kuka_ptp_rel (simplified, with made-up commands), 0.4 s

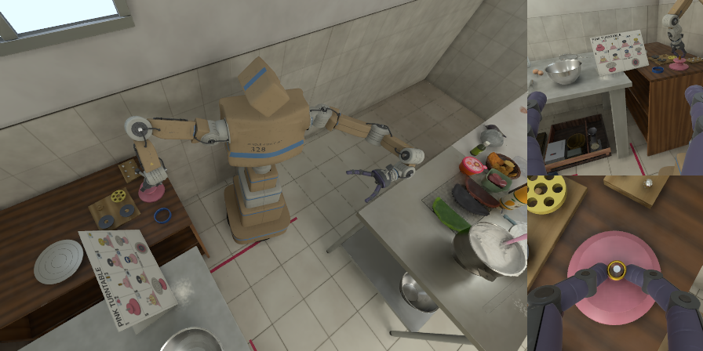R joints 0 118 -48 123 -67 -13 -23, 46 -650 90, -38 -42 -83, -74 67 0, 12, tips 0 -13 146, 0 15 147. L joints 84 59 -57 63 -84 68 114, 435 292 368, 8 -99 -7, -100 -7 -5, 126, tips 0 75 146, 0 -74 147. Torso joints 498. Base. Camera 786 -300 1235, -48 20 -85, 27 96 7

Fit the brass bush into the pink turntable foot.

R: GRIP(16.9)
R: SET_thumb({thumb_x 0.0, thumb_y -14.5, thumb_z 5.2})
R: SET_index({index_x 0.0, index_y 20.1, index_z 7.1})
